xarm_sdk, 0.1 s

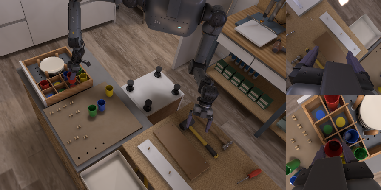R 254 -591 156, 18 -28 -94, -85 -53 0, 56. L 559 280 355, 50 0 -87, 0 -100 0, 94. Camera 1307 22 1443, -63 -5 -78, -22 97 11
right.set_servo_cartesian([253.7, -591.4, 156.3, 179.9, -19.5, -58.0])
right.set_gripper_position(505)
left.set_servo_cartesian([558.6, 280.4, 355.1, 179.7, -30.0, 0.1])
left.set_gripper_position(850)

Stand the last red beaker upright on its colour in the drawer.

right.set_servo_cartesian([253.7, -591.4, 150.3, 179.9, -19.5, -58.0])
right.set_gripper_position(457)
left.set_servo_cartesian([558.7, 280.3, 355.2, 179.7, -30.0, 0.1])
